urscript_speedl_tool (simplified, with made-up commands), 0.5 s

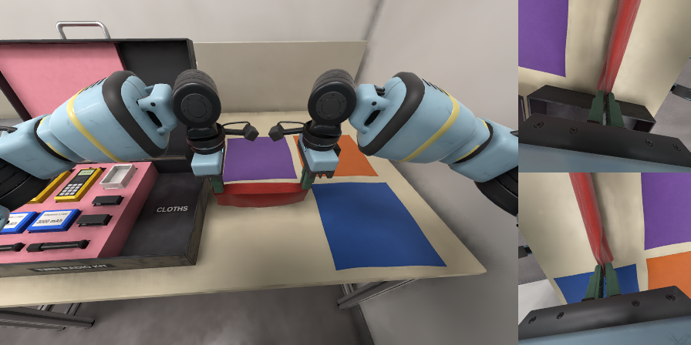R 116 321 285, -1 100 0, -5 0 100, 6. L -97 318 272, 0 100 0, 7 0 -100, 6. Base. Head 0 45. Camera 422, 0 71 71, 100 0 0

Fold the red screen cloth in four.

right: speedl(in_tool([0.000, -0.029, 0.020, 0.00, 0.00, 0.00]), a=5)
right: rq_move(239)
left: speedl(in_tool([0.000, 0.029, 0.020, 0.02, 0.00, 0.02]), a=5)
left: rq_move(239)
set_base([0.000, 0.000, 0.000])
set_head([0.00, 0.00])
